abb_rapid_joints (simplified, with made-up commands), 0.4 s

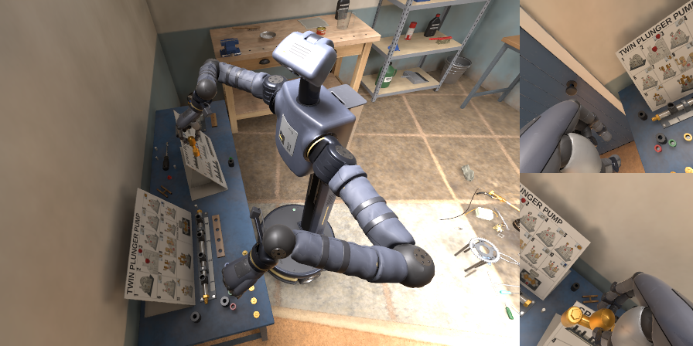R joints 91 56 -71 132 68 -96 76, 459 -190 1172, 0 2 -100, 100 -8 0, 21, tips 15 30 124, 24 65 125, 5 66 125, -10 43 56, -22 42 51. L joints 118 92 -103 122 79 -71 32, 451 401 1152, 0 0 -100, -100 0 0, 11, tips 15 -28 125, 15 -65 126, 6 -43 74, -10 -40 66, -21 -39 60. Torso joints 773. Base. Camera 453 619 1860, -21 -60 -77, -93 37 -4
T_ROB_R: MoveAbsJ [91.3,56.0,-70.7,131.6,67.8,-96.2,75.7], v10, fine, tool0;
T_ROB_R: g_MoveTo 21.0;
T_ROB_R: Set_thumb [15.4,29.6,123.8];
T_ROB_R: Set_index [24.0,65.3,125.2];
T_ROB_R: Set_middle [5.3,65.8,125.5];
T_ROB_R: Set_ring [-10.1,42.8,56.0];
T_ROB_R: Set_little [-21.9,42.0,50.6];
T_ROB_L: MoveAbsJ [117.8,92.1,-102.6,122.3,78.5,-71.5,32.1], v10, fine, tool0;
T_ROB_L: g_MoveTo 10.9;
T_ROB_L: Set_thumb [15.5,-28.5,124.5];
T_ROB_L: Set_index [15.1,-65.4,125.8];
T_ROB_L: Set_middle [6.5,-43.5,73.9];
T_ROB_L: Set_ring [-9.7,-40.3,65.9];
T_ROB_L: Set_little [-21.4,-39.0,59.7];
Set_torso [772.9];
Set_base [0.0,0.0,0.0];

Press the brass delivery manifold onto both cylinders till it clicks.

T_ROB_R: MoveAbsJ [88.8,79.2,-68.0,131.3,72.7,-85.6,57.9], v400, fine, tool0;
T_ROB_R: g_MoveTo 6.1;
T_ROB_R: Set_thumb [18.3,55.1,113.9];
T_ROB_R: Set_index [21.9,52.5,121.0];
T_ROB_R: Set_middle [5.3,52.1,120.1];
T_ROB_R: Set_ring [-10.5,42.3,55.6];
T_ROB_R: Set_little [-21.5,42.0,50.5];
T_ROB_L: MoveAbsJ [117.8,92.2,-102.6,122.4,78.4,-71.5,32.1], v10, fine, tool0;
T_ROB_L: g_MoveTo 11.0;
T_ROB_L: Set_thumb [15.4,-28.4,124.5];
T_ROB_L: Set_index [15.0,-65.1,125.8];
T_ROB_L: Set_middle [6.4,-43.6,74.0];
T_ROB_L: Set_ring [-9.7,-40.2,66.0];
T_ROB_L: Set_little [-21.3,-39.0,59.8];
